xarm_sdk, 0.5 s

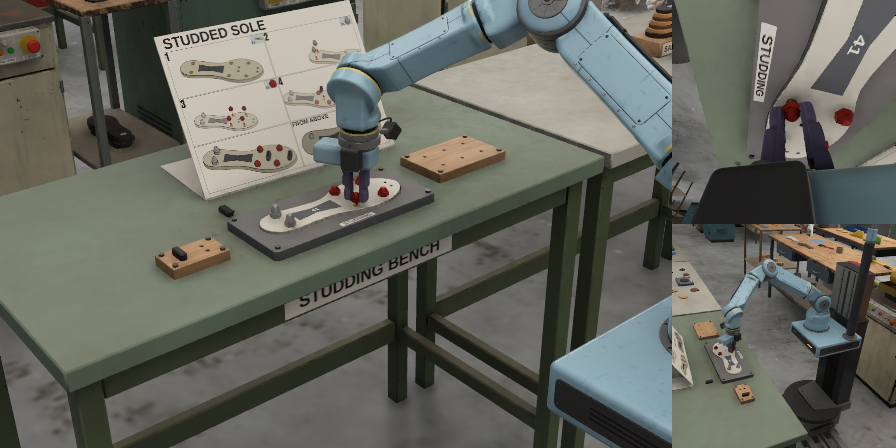R 653 147 925, 0 -1 -100, 89 45 0, 15. Base. Camera -480 1065 1608, 71 -54 -45, -62 -79 -3
arm.set_servo_cartesian([652.6, 147.4, 924.8, -179.8, 0.2, 116.5])
arm.set_gripper_position(183)
base.move(0.0, 0.0, 0.0)

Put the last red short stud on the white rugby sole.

arm.set_servo_cartesian([652.7, 147.2, 918.7, -180.0, 0.3, 116.5])
arm.set_gripper_position(0)
base.move(0.0, 0.1, 0.0)
